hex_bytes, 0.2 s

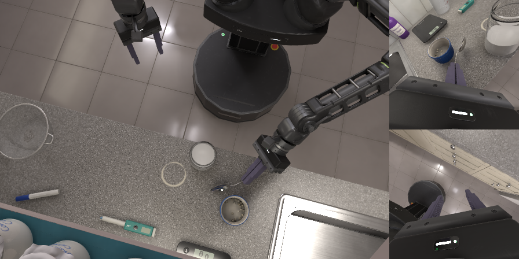R -138 809 416, 7 98 -16, -90 0 -43, 66. L 166 926 49, -49 64 -58, -34 47 81, 2. Camera 968, 0 98 22, 100 0 0

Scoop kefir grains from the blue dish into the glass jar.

80180080080080080066F7637E27AD7618DE936FFF
